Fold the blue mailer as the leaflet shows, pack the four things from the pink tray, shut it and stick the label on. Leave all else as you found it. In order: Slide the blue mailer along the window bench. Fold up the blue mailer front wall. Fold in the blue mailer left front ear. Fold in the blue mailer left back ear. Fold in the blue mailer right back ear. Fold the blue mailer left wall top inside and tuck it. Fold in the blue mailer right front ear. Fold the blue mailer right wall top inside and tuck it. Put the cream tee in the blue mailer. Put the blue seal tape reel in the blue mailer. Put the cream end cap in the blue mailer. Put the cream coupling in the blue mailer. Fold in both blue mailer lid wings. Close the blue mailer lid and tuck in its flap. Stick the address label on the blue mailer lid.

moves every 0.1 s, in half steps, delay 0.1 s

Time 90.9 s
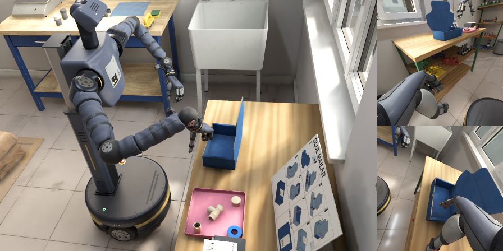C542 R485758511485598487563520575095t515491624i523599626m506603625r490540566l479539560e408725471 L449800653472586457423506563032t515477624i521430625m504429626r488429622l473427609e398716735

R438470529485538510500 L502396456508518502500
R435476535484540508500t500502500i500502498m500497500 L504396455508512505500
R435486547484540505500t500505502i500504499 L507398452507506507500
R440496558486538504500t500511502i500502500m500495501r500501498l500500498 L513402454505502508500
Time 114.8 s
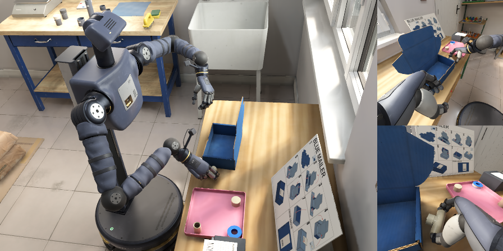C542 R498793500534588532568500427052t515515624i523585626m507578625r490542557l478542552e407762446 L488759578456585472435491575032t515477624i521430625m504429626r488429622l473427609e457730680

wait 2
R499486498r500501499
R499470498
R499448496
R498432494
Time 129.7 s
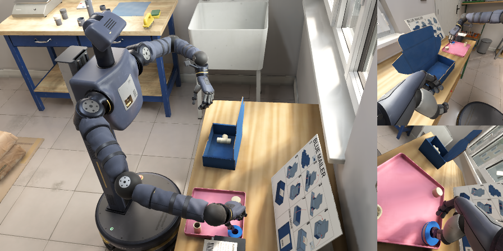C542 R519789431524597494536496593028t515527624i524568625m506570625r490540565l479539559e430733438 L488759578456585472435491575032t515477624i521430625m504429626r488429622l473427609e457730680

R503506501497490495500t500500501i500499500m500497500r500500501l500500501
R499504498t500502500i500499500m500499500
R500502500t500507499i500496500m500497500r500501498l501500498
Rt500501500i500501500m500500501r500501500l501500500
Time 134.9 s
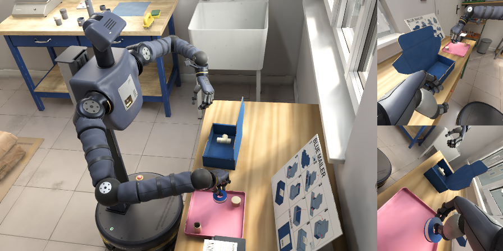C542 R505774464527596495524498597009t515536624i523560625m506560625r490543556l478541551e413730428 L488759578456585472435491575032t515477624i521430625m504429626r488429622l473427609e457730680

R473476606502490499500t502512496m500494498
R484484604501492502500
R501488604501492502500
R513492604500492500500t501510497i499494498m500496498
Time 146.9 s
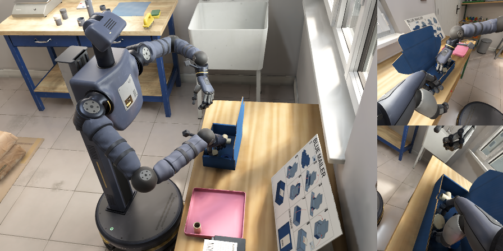C542 R504792528500600500542500591047t515517624i524578626m507578626r490540563l479539558e439742450 L488759578456585472435491575032t515477624i521430625m504429625r488429622l473427609e457730680

Rr500500502
Rr500500502
Rr500500502
R500498500
R500488500
R500474500
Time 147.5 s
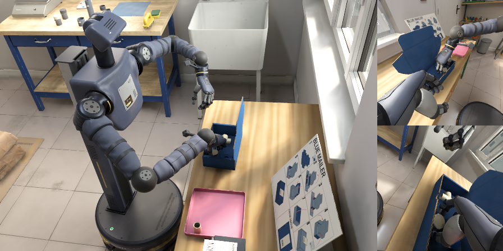C542 R504792528500600500542500591047t515516624i524578626m507578626r490540566l479539559e439742450 L488759578456585472435491575032t515477624i521430625m504429626r488429622l473427609e457730680

R500456500
R499440498
R496436486500504500500
R493444471500510500500e489468472
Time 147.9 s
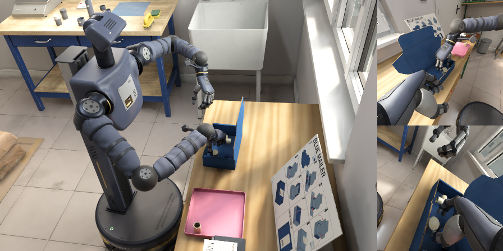C542 R504781528500600500542500591047t515516624i524578626m507578626r490540566l479539559e440737448 L488759578456585472435491575032t515477624i521430625m504429626r488429622l473427609e457730680

R487458447501516502500e471472459
R481470424501522502500e452476448
R477484405500528500500
R476492397500532500500
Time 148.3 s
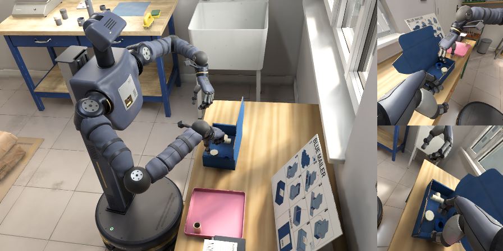C542 R501773515500600500554500584047t515516624i524578626m507578626r490540566l479539559e430732437 L488759578456585472435491575032t515477624i521430625m504429626r488429622l473427609e457730680

R475498392500532500500
R477502391500532500500t500498500i500502500m500502500
R477506388498534501500
R478508390498534501500t500496500i500503500m500503500
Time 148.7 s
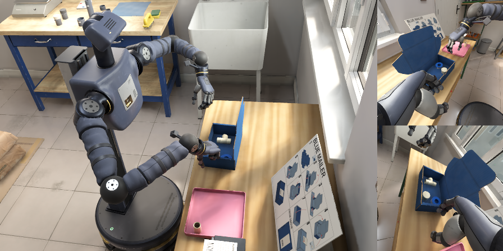C542 R495773491500600500573499568049t515516624i524579626m507579626r490540566l479539559e411728427 L488759578456585472435491575032t515477624i521430625m504429625r488429622l473427609e457730680

R478508390500534500500
R478508390500532500500
R478508390500532500500
R478508390500534500500e439468487
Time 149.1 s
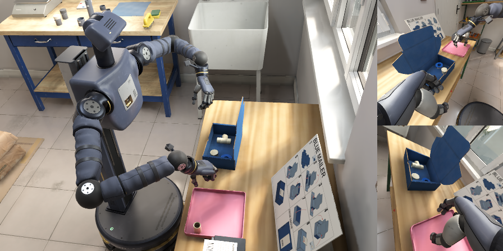C542 R490774467500600500588499548054t515513624i524581626m507581626r490540566l479539559e395724422 L488759578456585472435491575032t515477624i521430625m504429626r488429622l473427609e457730680

R478508390500534500500
R478508390500532500500
R478510390498532501500
R481508398498532501500
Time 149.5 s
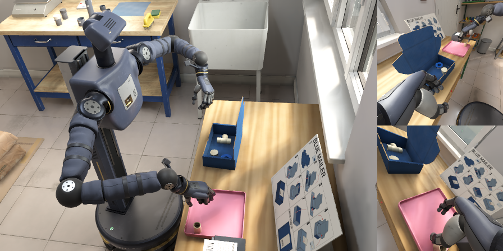C542 R485776442500600500597499524054t515512624i524581626m507581626r490540566l479539559e383718421 L488759578456585472435491575032t515477624i521430625m504429626r488429622l473427609e457729680

R487504437500520500500
hold
R500500500
hold
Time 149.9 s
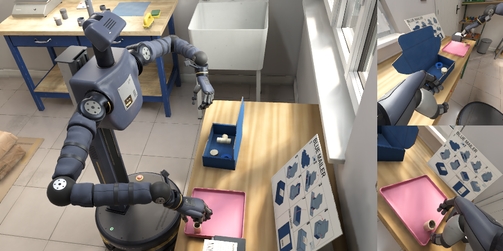C542 R483777431500600500599500512054t515512624i524581626m507581626r490540566l479539559e381716421 L488759578456585472435491575032t515477624i521430625m504429625r488429622l473427609e457729680

hold
R500508500
R502518499
R501532497
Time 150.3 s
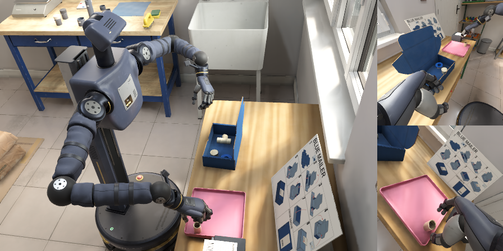C542 R483778431500600500599500512054t515512624i524581626m507581626r490540566l479539559e381717421 L488759578456585472435491575032t515477624i521430625m504429625r488429622l473427609e457729680

R501542497
R501544497
R501540497t500501500m500499500
R500530500t501506500i499497500m500497500r500500499
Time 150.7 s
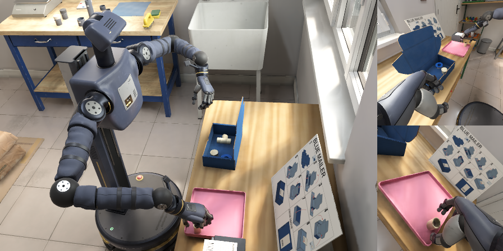C542 R483787431500600500599500512054t515512624i524581626m507581626r490540566l479539559e383720421 L488759578456585472435491575032t515477624i521430625m504429626r488429622l473427609e457729680

R500520500t500502500i500498500m500498500r499500500
R500510500t500504500i500497500m500498500
R500504500t500499500i500499500m500500499r500500501
Ri500501500
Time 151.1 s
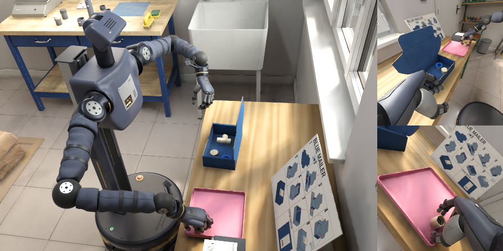C542 R483791431500600500599500512048t515516625i524579626m507579626r490540566l479539559e383721421 L488759578456585472435491575032t515477624i521430625m504429626r488429622l473427609e457729680

Rt500501500i500499500m500499500
Rt500506499i500497499m500497500r500500499l500500499
Rt500501500i500498500m500498501r500501500l501500500
Rt500504500i500498500m500498500
Rt500501500i500497500m500497500r500500501l500500501
